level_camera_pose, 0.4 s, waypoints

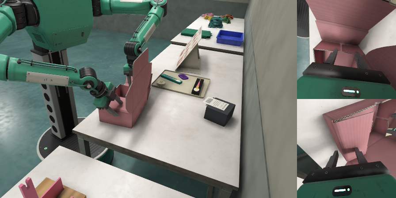R -115 525 766, 48 82 30, 25 -46 85, 55. L -43 534 1001, 10 99 -4, 96 -11 -26, 58. Base. Camera 1422, 3 52 85, 100 -5 0
R471631441548582530525454585055 L489633500510599496596489474058 B500500500

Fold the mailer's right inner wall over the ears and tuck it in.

R472639444540591502528485595055 L489637501509600497596491474058
